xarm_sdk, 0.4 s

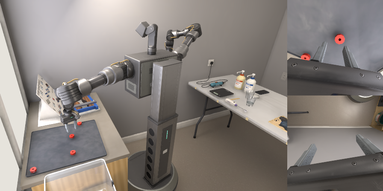R 364 -504 300, 0 0 -100, 0 100 0, 110. L 167 584 65, 1 0 -100, -9 100 0, 44. Base. Camera -939 873 869, 69 -57 -45, -62 -78 4
right.set_servo_cartesian([363.6, -504.4, 299.8, 180.0, 0.0, 180.0])
right.set_gripper_position(850)
left.set_servo_cartesian([166.6, 583.9, 64.8, -180.0, 0.3, -174.7])
left.set_gripper_position(343)
base.move(0.0, 0.0, 0.0)

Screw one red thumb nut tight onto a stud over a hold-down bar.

right.set_servo_cartesian([364.4, -504.6, 299.4, 180.0, 0.0, 180.0])
left.set_servo_cartesian([153.1, 592.9, 60.3, -180.0, 0.3, -169.9])
base.move(0.1, 0.0, 0.0)
